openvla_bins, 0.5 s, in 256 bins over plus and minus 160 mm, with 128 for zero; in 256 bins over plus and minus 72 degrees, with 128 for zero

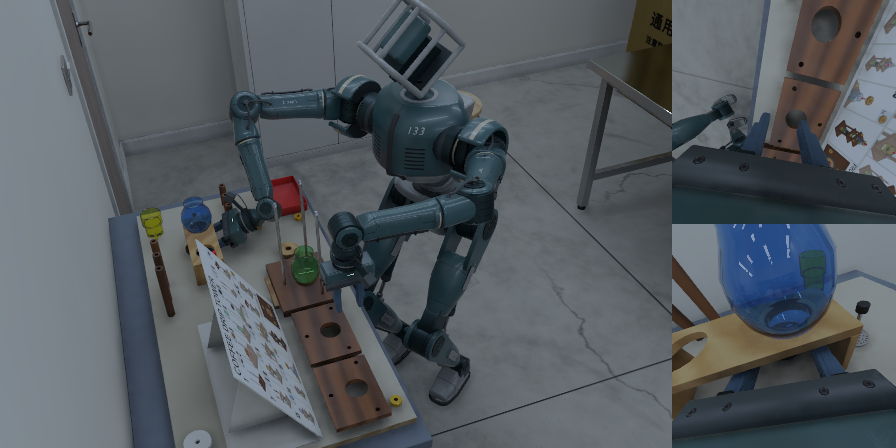R -369 52 1933, -89 44 12, -18 -59 79, 64. L 29 177 1550, 5 79 61, -95 24 -22, 39. Base. Camera 1252, -5 -79 -61

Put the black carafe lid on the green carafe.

119 133 129 128 128 128 147 128 128 128 128 128 128 90 128 128 128
